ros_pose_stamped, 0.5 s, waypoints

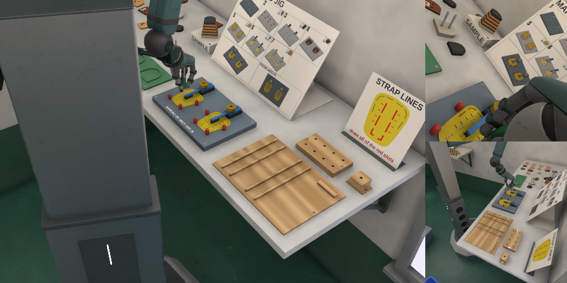R 320 -260 914, 0 0 -100, 68 -73 0, 2, tips 15 38 124, 24 52 125, 6 57 125. Base. Camera -922 -91 1823, 72 -15 -67, -19 -98 2
pose: {position: {x: 0.3205, y: -0.2599, z: 0.9145}, orientation: {x: -0.931, y: -0.364, z: 0.000, w: 0.000}}
gripper: {position: 0.0018}
thumb: {thumb_x: 0.0148, thumb_y: 0.0376, thumb_z: 0.1241}
index: {index_x: 0.0242, index_y: 0.0518, index_z: 0.1250}
middle: {middle_x: 0.0058, middle_y: 0.0569, middle_z: 0.1247}
base: {forward: 0.0000, left: 0.0000, turn_left: 0.000}

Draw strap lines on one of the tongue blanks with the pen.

pose: {position: {x: 0.3220, y: -0.2542, z: 0.8961}, orientation: {x: -0.929, y: -0.370, z: 0.000, w: 0.000}}
gripper: {position: 0.0000}
thumb: {thumb_x: 0.0140, thumb_y: 0.0439, thumb_z: 0.1221}
index: {index_x: 0.0232, index_y: 0.0504, index_z: 0.1250}
middle: {middle_x: 0.0057, middle_y: 0.0506, middle_z: 0.1220}
